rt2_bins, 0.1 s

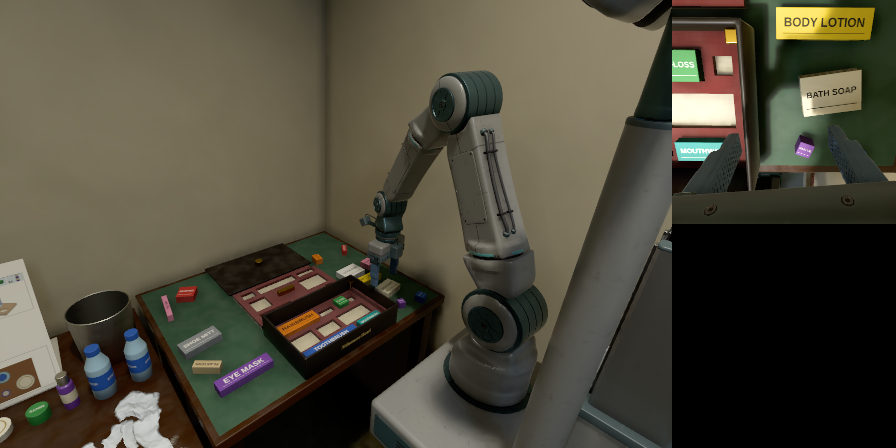R 426 -94 93, 0 0 -100, 10 -99 0, 78. Base. Camera -130 566 638, 69 -59 -41, -64 -77 2

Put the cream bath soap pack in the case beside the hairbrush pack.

0 135 114 120 128 128 132 74 128 128 128
